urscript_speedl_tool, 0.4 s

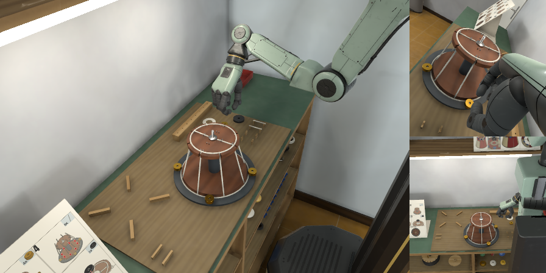R 63 625 894, 7 99 -10, -65 -3 -76, 4, tips 22 39 129, 24 73 131, 8 52 89, -14 48 80. Base. Camera 779, -3 63 77, 100 5 0

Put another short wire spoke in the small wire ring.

speedl(in_tool([0.017, -0.177, 0.156, 0.08, 0.09, -0.19]), a=5)
rq_move(246)
set_thumb([0.000, 0.000, 0.000])
set_index([0.000, 0.000, 0.000])
set_middle([0.000, 0.000, 0.000])
set_ring([0.000, 0.000, 0.000])
set_base([0.000, 0.000, 0.000])
